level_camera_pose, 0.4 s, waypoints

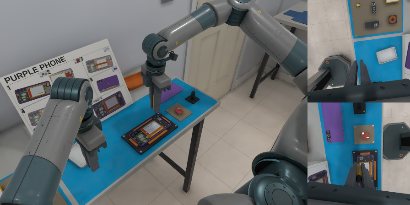R 8 612 676, 0 100 0, 53 0 -85, 14. L -172 570 383, 0 100 0, -70 0 71, 9. Base. Camera 1545, 0 66 75, 100 0 0
R502653419500600500553500415014 L457642346500600500430500571009 B500500500

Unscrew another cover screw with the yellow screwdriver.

R502653419500600500449500414000 L457643346500600500430500571010
